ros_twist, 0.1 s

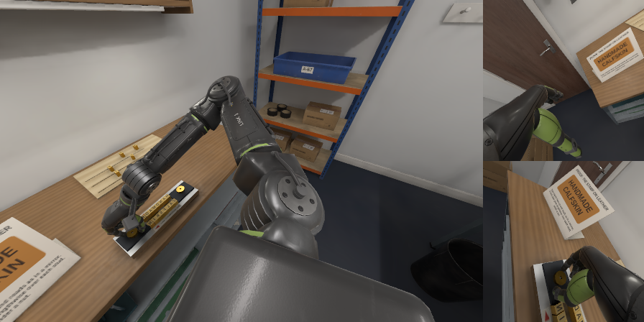R 439 -170 48, -1 0 -100, 81 59 -1, 21, tips 15 21 124, 15 72 125, 7 43 74, -10 40 66, -21 39 60. L 350 352 344, 0 0 -100, -100 0 0, 96, tips 15 12 123, 21 -106 124, 4 -106 125, -13 -107 122, -28 -104 102. Base. Head -70 42. Camera 50 -78 537, 25 -70 -67, -94 -34 0

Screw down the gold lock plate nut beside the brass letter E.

right_twist: {linear: {x: 0.002, y: 0.005, z: 0.002}, angular: {x: 0.01, y: -0.04, z: -0.07}}
right_gripper: {position: 0.020}
right_thumb: {thumb_x: -0.001, thumb_y: 0.026, thumb_z: 0.000}
right_index: {index_x: 0.002, index_y: -0.025, index_z: 0.003}
right_middle: {middle_x: 0.000, middle_y: 0.000, middle_z: 0.000}
right_ring: {ring_x: 0.000, ring_y: 0.000, ring_z: 0.000}
right_little: {little_x: 0.000, little_y: 0.000, little_z: 0.000}
left_twist: {linear: {x: 0.000, y: 0.000, z: 0.000}, angular: {x: 0.00, y: 0.00, z: 0.00}}
left_gripper: {position: 0.096}
left_thumb: {thumb_x: 0.000, thumb_y: 0.000, thumb_z: 0.000}
left_index: {index_x: 0.000, index_y: 0.000, index_z: 0.000}
left_middle: {middle_x: 0.000, middle_y: 0.000, middle_z: 0.000}
left_ring: {ring_x: 0.000, ring_y: 0.000, ring_z: 0.000}
left_little: {little_x: 0.000, little_y: 0.000, little_z: 0.000}
cmd_vel: {linear: {x: 0.000, y: 0.000}, angular: {z: 0.00}}
head: {pan: 0.00, tilt: 0.00}
